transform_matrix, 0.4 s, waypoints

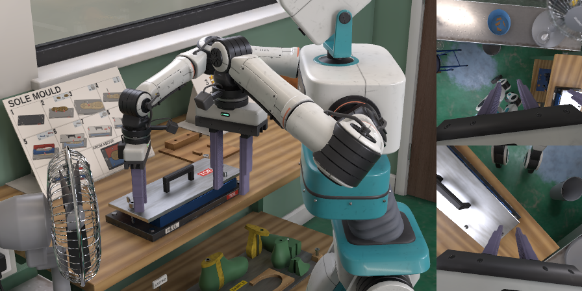R 530 6 89, 0 0 -100, 0 100 0, 37. L 300 320 288, 0 0 -100, 91 -42 0, 45. Base. Camera 273 1585 887, 4 -92 -38, -100 -4 -1
right matrix: -1.000 0.000 0.005 0.530 0.000 1.000 -0.002 0.006 -0.005 -0.002 -1.000 0.089; gripper: 0.037
left matrix: 0.425 0.905 0.005 0.300 0.905 -0.425 0.000 0.320 0.002 0.004 -1.000 0.288; gripper: 0.045
base: 0.000 0.000 0.000

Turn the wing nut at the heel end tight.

right matrix: -0.979 -0.205 0.002 0.562 -0.205 0.979 0.002 0.021 -0.003 0.001 -1.000 0.089; gripper: 0.036
left matrix: 0.425 0.905 0.005 0.300 0.905 -0.425 -0.001 0.320 0.001 0.005 -1.000 0.288
